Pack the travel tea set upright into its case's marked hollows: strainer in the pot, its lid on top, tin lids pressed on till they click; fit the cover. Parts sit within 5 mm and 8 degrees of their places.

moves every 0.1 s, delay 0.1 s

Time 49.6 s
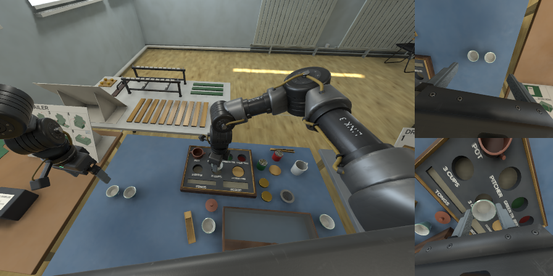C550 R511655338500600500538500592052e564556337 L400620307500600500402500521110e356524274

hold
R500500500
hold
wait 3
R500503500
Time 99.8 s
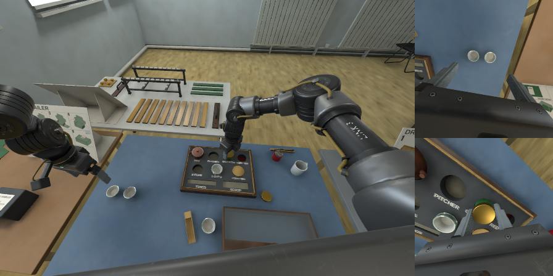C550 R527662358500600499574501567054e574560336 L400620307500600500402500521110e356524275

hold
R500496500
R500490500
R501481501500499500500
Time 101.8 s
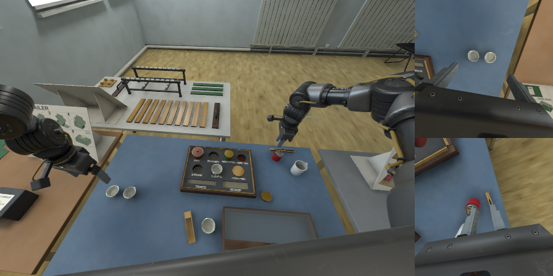C550 R597655371500600500519500598028e614552322 L400620307500600500402500521110e356524274

R530523505501492499500e504521496
R517522503500496500500
R507517501
R501511501500499500500
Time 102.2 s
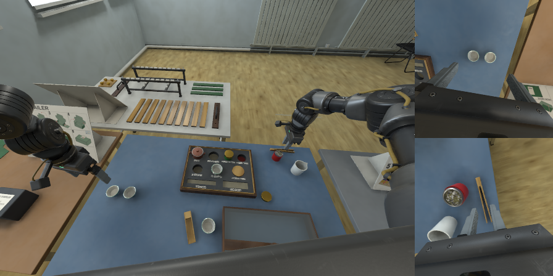C550 R605663372500600500511500599028e614559321 L400620307500600500402500521110e356524274

hold
hold
hold
R500505500
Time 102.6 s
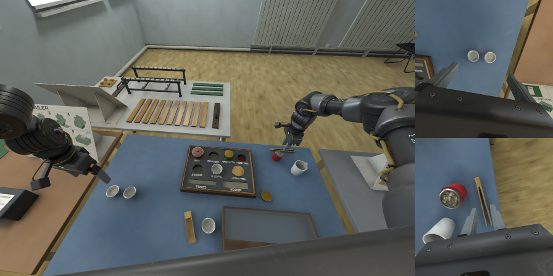C550 R605664373500600500511500599028e614560322 L400620307500600500402500521110e356524275

R499510500
R499515500
R499515501
R500512500
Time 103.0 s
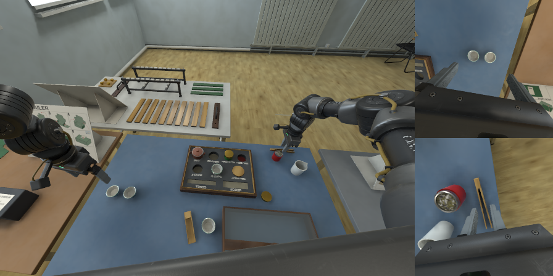C550 R605669373500600500511500599028e612564322 L400620307500600500402500521110e356524274

R500508500
hold
hold
R500500500
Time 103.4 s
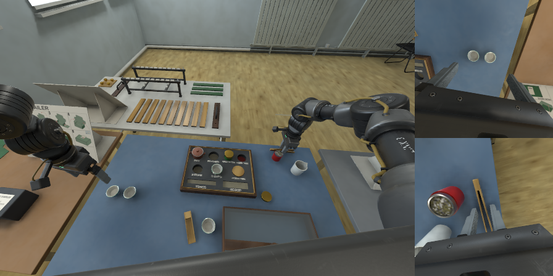C550 R605671373500600500511500599028e611565323 L400620307500600500402500521110e356524275

R500500500500500500481
hold
hold
hold
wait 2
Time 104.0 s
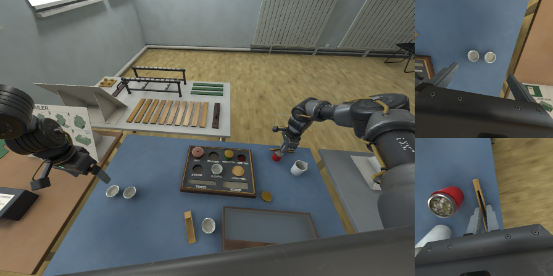C550 R605671373500600500511500599013e611565323 L400620307500600500402500521110e356524274

R500500500500500500496
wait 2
R500492500
R499483499
R493471497
R485465494
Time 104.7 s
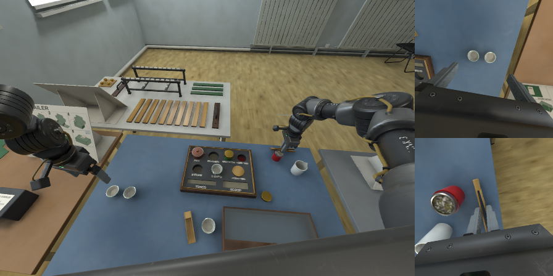C550 R605667373500600500511500599013e613561322 L400620307500600500402500521110e356524274

R471464487
R459469481
R450476478
R448481477
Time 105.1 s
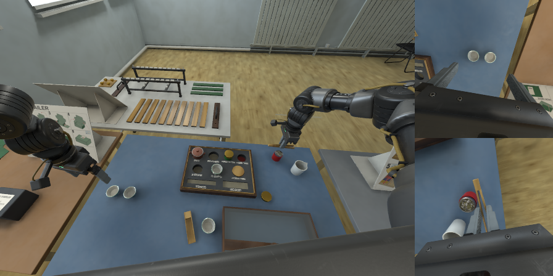C550 R592654367501600501511499599013e616553321 L400620307500600500402500521110e356524275

R446486476
R445489476
R445492476500499500500e478494513
R444493475
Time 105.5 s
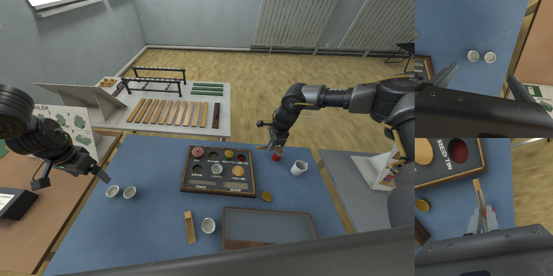C550 R571649358501600500511500599013e611550324 L400620307500600500402500521110e356524275

R444494475
R444496475
R445498475
R445499475
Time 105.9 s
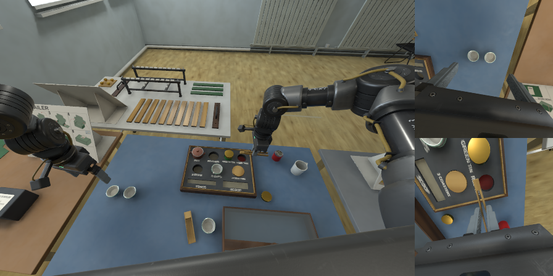C550 R550647348501600501510499600013e598550330 L400620307500600500402500521110e356524275

R445500475
R444501475
R445503475e449506511
R445504476e447506508
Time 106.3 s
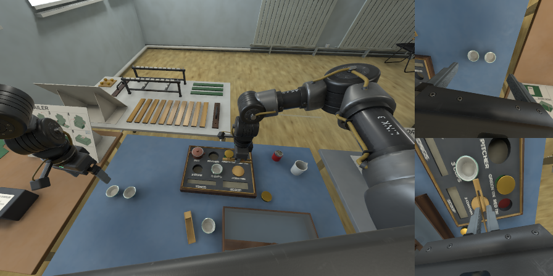C550 R528647339501600500510500600013e579553335 L400620307500600500402500521110e356524275

R446506476e446507505
R445508475e444510502
R448512476e447514498
R452515479e451515496 Le500500500
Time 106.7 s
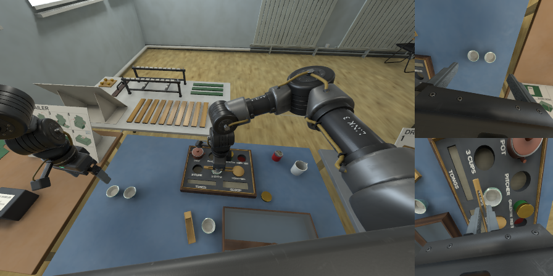C550 R506650329501600500510500600013e557557337 L400620307500600500402500521110e356523275

R462519483500499501500
R475523488
R488518494
R496515498
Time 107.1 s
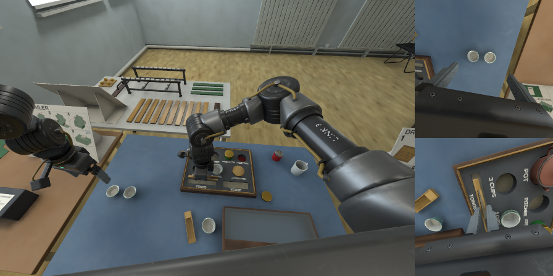C550 R493657323501600500509500600013e546563335 L400620307500600500402500521110e356524275

R500508500
hold
hold
R500500500
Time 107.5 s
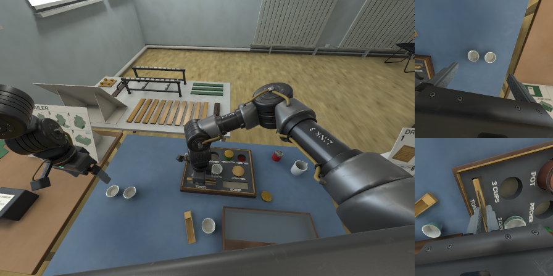C550 R492660323500600500509500600013e545565334 L400620307500600500402500521110e356524275

hold
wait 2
R500503500
R500507500500501500500
R500510500
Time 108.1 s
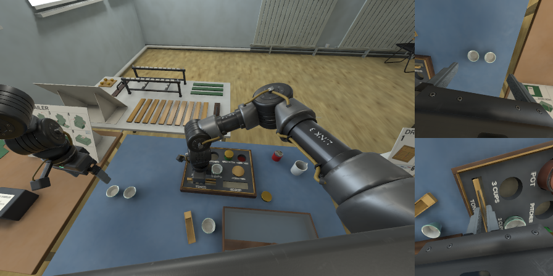C550 R492662323500600500509500600013e545566334 L400620307500600500402500521110e356524275

R500511500
R500509500
R500506500
hold
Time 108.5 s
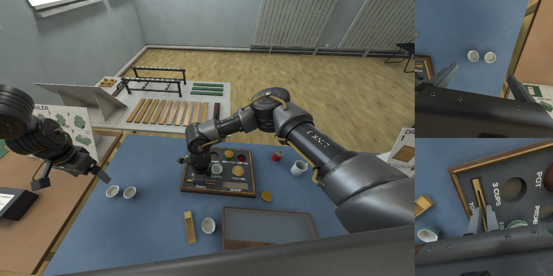C550 R492665323500600500510500600013e545568334 L400620307500600500402500521110e356524274

hold
hold
R500500500500500500510
R500500500500500500509
hold
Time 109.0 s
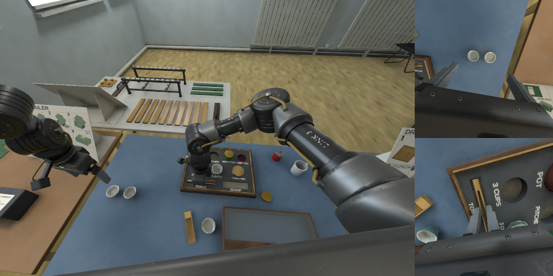C550 R492665323500600500510500600023e545568334 L400620307500600500402500521110e356524275

hold
R500496499
R501490500
R501485497
R502481492
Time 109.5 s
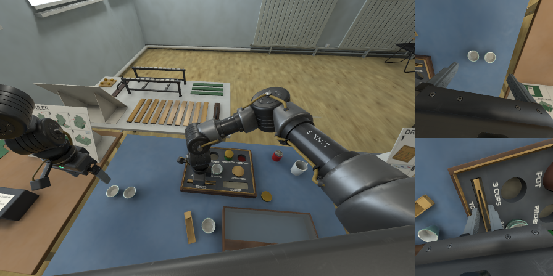C550 R492663323500600500510500600022e545566334 L400620307500600500402500521110e356524274

R504481480500500500540
R506482466500500500540e493480501
R508486454500499500540e487483499
R509489448500499500533e482487497
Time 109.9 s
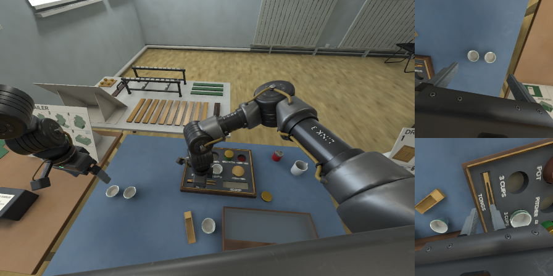C550 R494656314500600501510499600043e543560334 L400620307500600500402500521110e356524274

R509492446e476488495
R510495445e470490493
R510499448
R509503452
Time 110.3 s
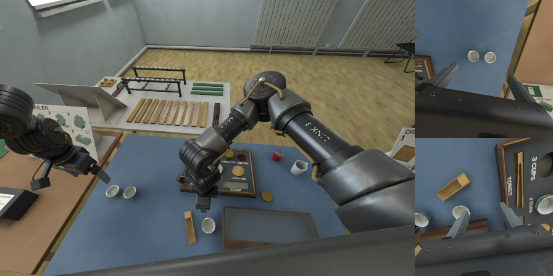C550 R498653293499600501509499600069e533557332 L400620307500600500402500521110e356524275

R507508462
R505512474
R503514486
R501513494
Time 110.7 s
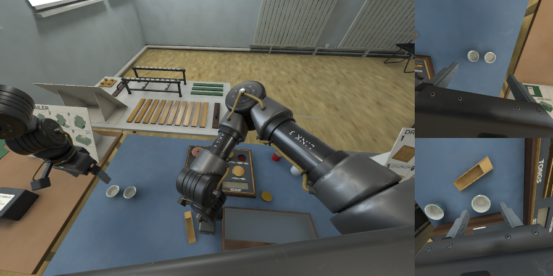C550 R500657279500600501509499600069e525564328 L400620307500600500402500521110e356524275

R501510499
hold
hold
hold
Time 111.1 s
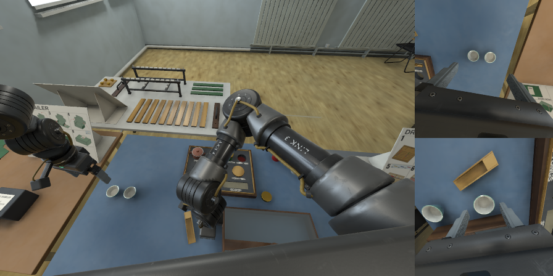C550 R500660278500600501509499600069e525566328 L400620307500600500402500521110e356524275

R500505500
R500510501
R500515501
R501516501
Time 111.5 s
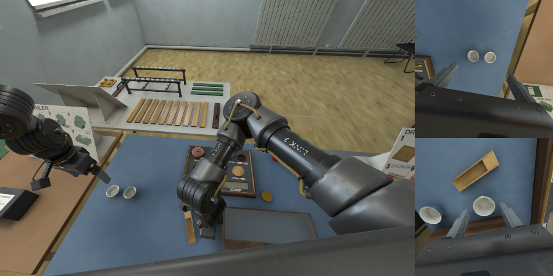C550 R500663279500600501509499600069e526569327 L400620307500600500402500521110e356524275

R501513500
R500508500
R500504500
hold
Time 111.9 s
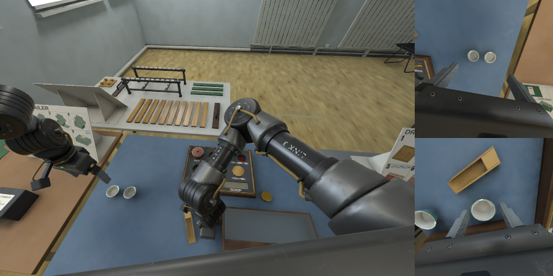C550 R500667279500600500509500600069e527573327 L400620307500600500402500521110e356524275

hold
R500500500500500500480
hold
hold
hold
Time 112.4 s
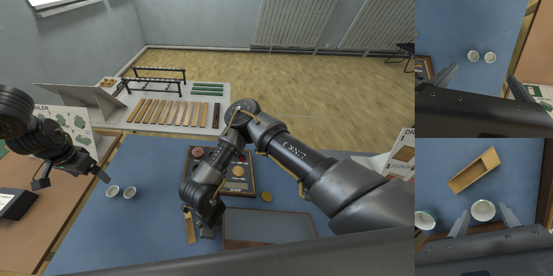C550 R500667279500600500509500600053e527573327 L400620307500600500402500521110e356524275

hold
hold
R500500500500500500495
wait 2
R500493500
R501486502
R502479511
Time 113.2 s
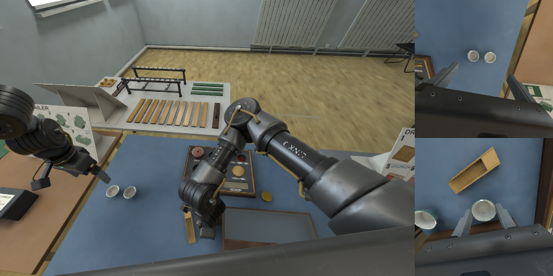C550 R500665279500600500509500600053e527571327 L400620307500600500402500521110e356524275

R504476523
R506475536499500500500
R509476545e541465517
R510478552e545466515
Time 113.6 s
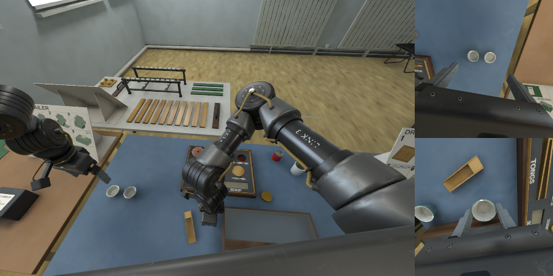C550 R503655292500600500509500600053e538559333 L400620307500600500402500521110e356524275

R509480553e543471511
R509483554
R509485555
R510488555
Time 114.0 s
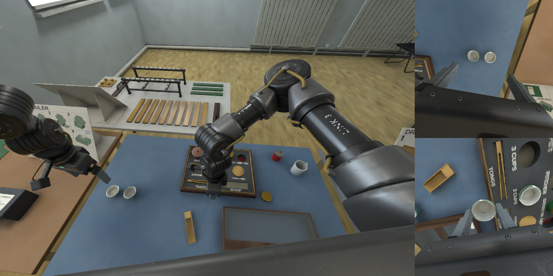C550 R507648315500600499509501600053e554550336 L400620307500600500402500521110e356524275

R510490555
R509494551
R508499545501499500500
R506506533
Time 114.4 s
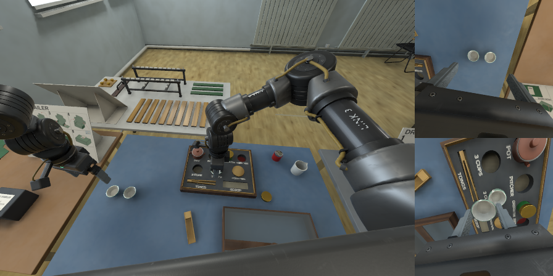C550 R509646333500600499509501600053e562546337 L400620307500600500402500521110e356524274

R504512521
R502514510
R501512504
R500507500
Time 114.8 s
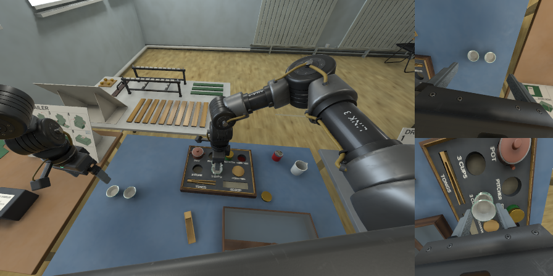C550 R511651339500600500508500600053e563550337 L400620307500600500402500521110e356524274

hold
hold
hold
R500500500
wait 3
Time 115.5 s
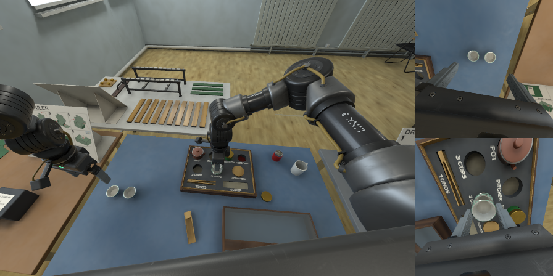C550 R511651338500600500508500600053e563550337 L400620307500600500402500521110e356524274

R501506499
R501512499
R501517499
R500517500
R500514500
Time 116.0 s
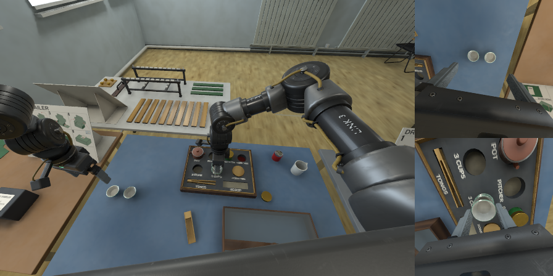C550 R511656338500600500508500600053e562555337 L400620307500600500402500521110e356524275

R500509500
R500505500
hold
hold
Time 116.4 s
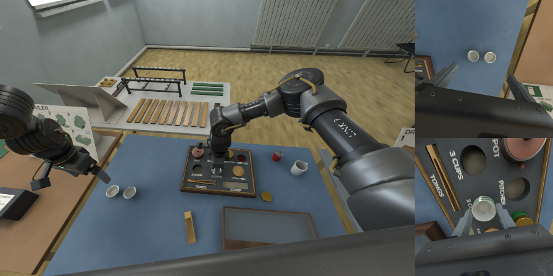C550 R511660338500600500508500600053e562557337 L400620307500600500402500521110e356524275

hold
R501500500499500500510
R501500500499500500509
hold
hold
